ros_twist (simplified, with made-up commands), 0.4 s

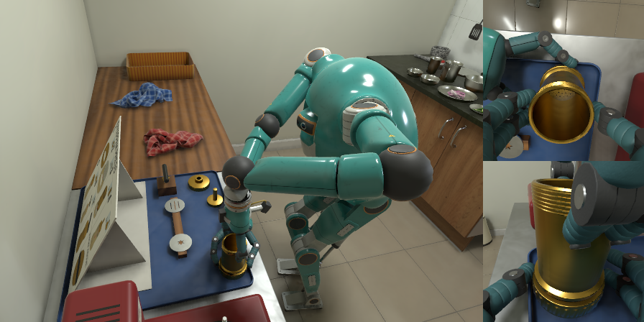R 406 431 27, 6 95 -29, 99 -3 11, 72, tips 0 -38 145, 12 53 147, -12 48 147. L 411 437 99, -2 -1 -100, -23 97 0, 56, tips 0 36 145, 12 -37 146, -12 -37 147. Camera 463 943 737, -8 -80 -59, -100 5 7

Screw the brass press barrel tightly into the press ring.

right_twist: {linear: {x: 0.000, y: 0.000, z: 0.000}, angular: {x: 0.00, y: 0.00, z: 0.00}}
right_gripper: {position: 0.057}
right_thumb: {thumb_x: 0.000, thumb_y: 0.000, thumb_z: 0.000}
right_index: {index_x: 0.000, index_y: 0.000, index_z: 0.000}
right_middle: {middle_x: 0.000, middle_y: 0.000, middle_z: 0.000}
left_twist: {linear: {x: 0.003, y: -0.001, z: -0.001}, angular: {x: -0.03, y: -0.02, z: -2.00}}
left_gripper: {position: 0.041}
left_thumb: {thumb_x: 0.000, thumb_y: -0.008, thumb_z: -0.006}
left_index: {index_x: 0.000, index_y: 0.006, index_z: -0.002}
left_middle: {middle_x: 0.000, middle_y: 0.009, middle_z: -0.005}
